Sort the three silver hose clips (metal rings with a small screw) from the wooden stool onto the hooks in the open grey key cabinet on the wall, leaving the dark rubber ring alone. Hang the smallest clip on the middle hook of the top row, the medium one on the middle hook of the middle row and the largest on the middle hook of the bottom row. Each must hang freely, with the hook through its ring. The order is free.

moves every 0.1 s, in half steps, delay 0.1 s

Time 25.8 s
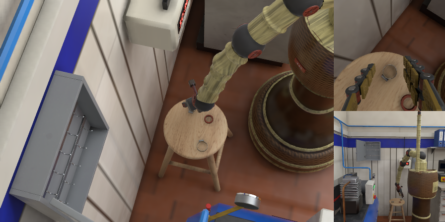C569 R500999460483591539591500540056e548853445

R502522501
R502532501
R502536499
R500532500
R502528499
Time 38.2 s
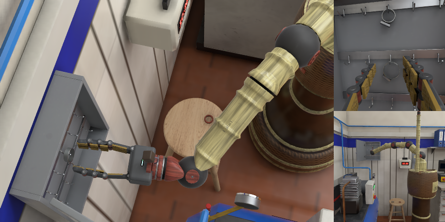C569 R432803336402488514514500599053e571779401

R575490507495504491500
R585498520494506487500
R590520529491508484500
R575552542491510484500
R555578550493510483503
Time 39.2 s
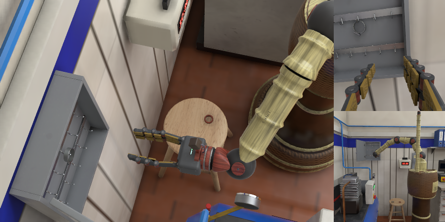C569 R465829352404512525525507596056e586764408

R542590556493510483500
R541592554493510483500
R541590552492508486500
R541590552492508486500
R541590552493508485503
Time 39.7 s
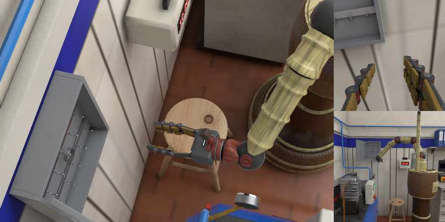C569 R476853366408526530533510594056e588766409

R538592551493508483500
R538592549491508484500
R535596548491508484500
R535596546493508485500
R535598546493506485500
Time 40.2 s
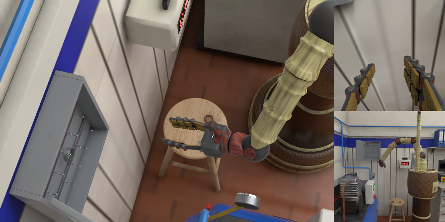C569 R485879378415541534541511591059e586771409

R534596544493506485500
R532598543493508483500
R531598541491508484500
R528600538492506486500
R528600538492506486503
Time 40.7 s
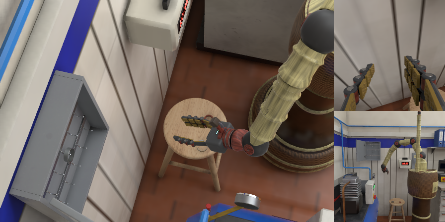C569 R494905389423553536548511587059e582781408

R527600536493506485503
R527602534493506483503
R525604534491506484503
R524602530492506486500
R524604530492506486500
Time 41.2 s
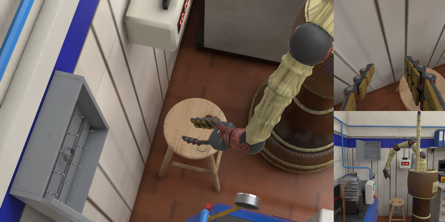C569 R500934397434565537555509583059e577796407

R521604529492506486504
R521604529492508486500
R521602527492506486500
R521602527491506484500
R521604527491506484500
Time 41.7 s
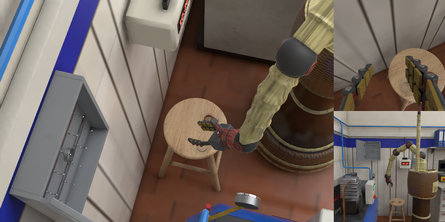C569 R505962404445575536561507579063e570814407

R519604528492506486500
R519604528492506486500
R516604525492506486500
R511604522490506486500
R506604521490506486500
